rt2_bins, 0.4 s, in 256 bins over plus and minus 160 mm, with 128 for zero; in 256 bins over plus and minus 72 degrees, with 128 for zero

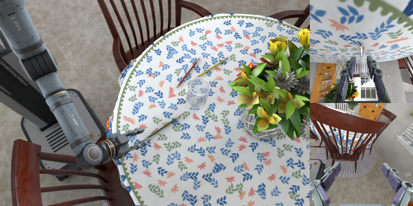R 599 -326 263, 30 82 -48, 95 -20 26, 106. L 470 327 62, 1 80 -61, -100 1 0, 32. Camera 716 248 997, -33 19 -93, 56 83 -3

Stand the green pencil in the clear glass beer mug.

0 128 128 128 128 128 128 0 127 138 106 128 129 128 177
